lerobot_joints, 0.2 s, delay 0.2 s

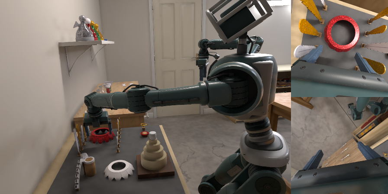R joints 42 119 -24 130 -60 91 -156, 248 -397 1068, 0 0 -100, 0 100 0, 110. L joints 86 22 -98 43 -72 65 -42, 666 177 870, 18 -30 -94, -85 -52 0, 102. Torso joints 363. Base. Camera 25 931 1306, 42 -87 -26, -90 -42 -5
{"right_j1.pos": 41.7, "right_j2.pos": 119.4, "right_j3.pos": -24.2, "right_j4.pos": 130.1, "right_j5.pos": -60.1, "right_j6.pos": 91.3, "right_j7.pos": -155.9, "right_grip.pos": 100, "left_j1.pos": 85.5, "left_j2.pos": 21.7, "left_j3.pos": -97.6, "left_j4.pos": 42.5, "left_j5.pos": -72.4, "left_j6.pos": 65.0, "left_j7.pos": -42.0, "left_grip.pos": 93, "t1.pos": 363.1, "forward.pos": 0.0, "left.pos": 0.0, "turn_left.pos": 0.0}

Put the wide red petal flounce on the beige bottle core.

{"right_j1.pos": 41.7, "right_j2.pos": 119.4, "right_j3.pos": -24.3, "right_j4.pos": 130.1, "right_j5.pos": -60.1, "right_j6.pos": 91.3, "right_j7.pos": -155.9, "right_grip.pos": 100, "left_j1.pos": 85.3, "left_j2.pos": 21.6, "left_j3.pos": -97.7, "left_j4.pos": 42.5, "left_j5.pos": -72.7, "left_j6.pos": 64.6, "left_j7.pos": -42.1, "left_grip.pos": 93, "t1.pos": 363.1, "forward.pos": -0.1, "left.pos": -0.2, "turn_left.pos": 0.0}
